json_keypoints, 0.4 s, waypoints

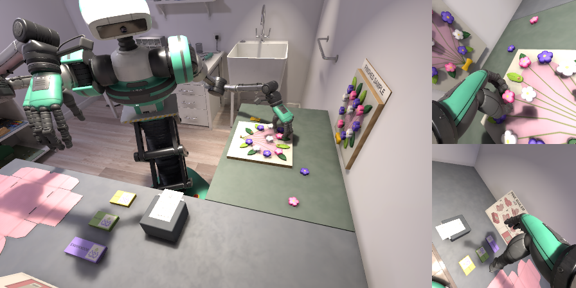R 487 -96 390, 0 0 -100, 100 0 0, 96, tips 15 -12 123, 21 106 124, 4 106 125, -13 107 122, -28 104 102. L 251 612 54, 0 -1 -100, -89 -45 1, 35, tips 15 -22 125, 24 -73 125, 6 -73 125, -10 -41 58, -21 -41 52. Base. Camera 961 198 667, -75 10 -65, 19 98 -7
{"right": {"points": [487.4, -96.4, 510.2, 429.3, -96.4, 390.2, 545.3, -96.5, 390.1], "thumb": [14.9, -12.0, 123.1], "index": [21.1, 105.6, 124.2], "middle": [3.9, 106.3, 125.3], "ring": [-12.5, 106.7, 121.6], "little": [-28.1, 104.4, 102.2]}, "left": {"points": [251.0, 613.9, 173.8, 226.2, 599.8, 54.0, 275.8, 624.8, 53.6], "thumb": [14.8, -22.3, 124.6], "index": [23.7, -72.7, 125.1], "middle": [5.7, -72.8, 125.1], "ring": [-9.9, -41.3, 57.7], "little": [-21.5, -41.0, 51.9]}, "base": [0.0, 0.0, 0.000]}

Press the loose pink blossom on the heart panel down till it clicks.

{"right": {"points": [487.4, -96.1, 510.7, 429.4, -96.0, 390.7, 545.4, -96.0, 390.7]}, "left": {"points": [251.0, 614.0, 181.5, 237.9, 605.7, 61.6, 264.2, 619.0, 61.4], "thumb": [14.8, -35.8, 124.8], "index": [23.8, -60.5, 125.3], "middle": [6.5, -60.6, 125.3], "ring": [-10.0, -40.3, 66.2], "little": [-20.8, -38.9, 59.5]}, "base": [0.0, -0.1, -0.001]}
